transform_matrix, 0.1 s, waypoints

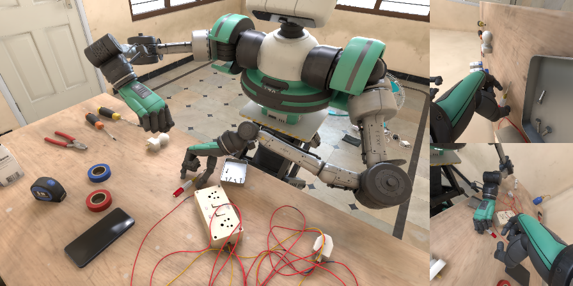R 464 -150 166, 1 0 -100, -17 99 0, 6, tips 17 32 106, 18 63 108, 6 43 75, -10 40 66, -21 39 59. L 433 -66 12, 70 0 -72, 0 100 1, 26, tips 14 -19 124, 15 -76 125, 7 -44 71, -10 -40 62, -22 -39 57. Camera 804 295 562, -62 -47 -63, -61 79 1
right matrix: -0.986 -0.168 0.009 0.464 -0.168 0.986 0.002 -0.150 -0.009 0.000 -1.000 0.166; gripper: 0.006; thumb: 0.017 0.032 0.106; index: 0.018 0.063 0.108; middle: 0.006 0.043 0.075; ring: -0.010 0.040 0.066; little: -0.021 0.039 0.059
left matrix: -0.715 0.002 0.699 0.433 0.005 1.000 0.002 -0.066 -0.699 0.005 -0.715 0.012; gripper: 0.026; thumb: 0.014 -0.019 0.124; index: 0.015 -0.076 0.125; middle: 0.007 -0.044 0.071; ring: -0.010 -0.040 0.062; little: -0.022 -0.039 0.057

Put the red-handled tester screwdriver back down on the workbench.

right matrix: -0.986 -0.168 0.009 0.465 -0.168 0.986 0.002 -0.150 -0.009 0.000 -1.000 0.166; thumb: 0.017 0.031 0.106; index: 0.017 0.062 0.108; middle: 0.006 0.044 0.074; ring: -0.010 0.040 0.065; little: -0.022 0.039 0.060
left matrix: -0.715 0.010 0.699 0.434 0.014 1.000 0.000 -0.066 -0.699 0.010 -0.715 0.012; gripper: 0.022; thumb: 0.015 -0.022 0.125; index: 0.015 -0.073 0.126; middle: 0.007 -0.044 0.074; ring: -0.010 -0.040 0.066; little: -0.022 -0.039 0.060
